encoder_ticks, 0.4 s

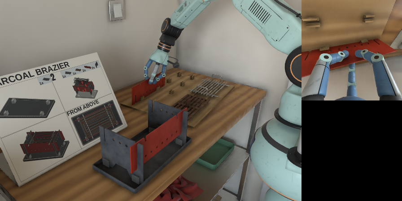R joints 14 47 80 31 46 -98, 627 -61 84, 19 32 -93, 40 84 37, 20, tips 0 -18 146, 16 9 146, -16 9 147. Torso joints 321. Base. Camera -95 831 525, 57 -70 -43, -77 -63 1
2202,2584,2958,2398,2575,930,20,0,-18,146,16,9,146,-16,9,147,321,0,0,2048

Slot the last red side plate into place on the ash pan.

2202,2584,2958,2398,2575,930,8,0,-11,146,10,6,146,-9,6,146,321,0,0,2048
